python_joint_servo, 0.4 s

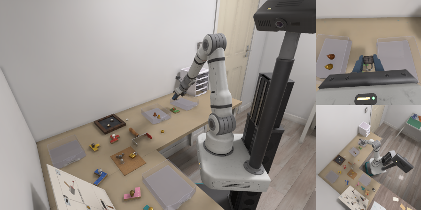R joints 69 16 126 -107 -18 -96, 308 -462 902, 46 -38 -80, -65 -76 -1, 29. Torso joints 403. Base. Camera 299 794 1489, 10 -88 -46, -99 -10 -4
arm.servo_j([1.204, 0.274, 2.199, -1.862, -0.311, -1.675])
arm.gripper.move(0.029)
torso.move(0.403)
base.move(0.000, 0.000, 0.000)

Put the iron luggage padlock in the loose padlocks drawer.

arm.servo_j([1.342, 0.365, 2.077, -1.947, -0.296, -1.564])
arm.gripper.move(0.000)
